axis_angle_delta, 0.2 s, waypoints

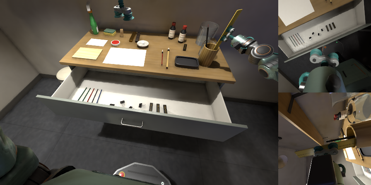R 816 -330 436, 83 55 7, 5 5 -100, 40. L 522 128 582, 2 -12 -99, -61 -79 8, 40. Camera 125 13 718, 62 10 -78, 17 -99 0

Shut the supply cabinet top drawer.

right position: -0.3 -0.2 0.0; rotation: -0.97 -0.19 -0.16 0.1
left position: 0.0 0.0 0.0; rotation: -0.99 -0.15 -0.05 0.1
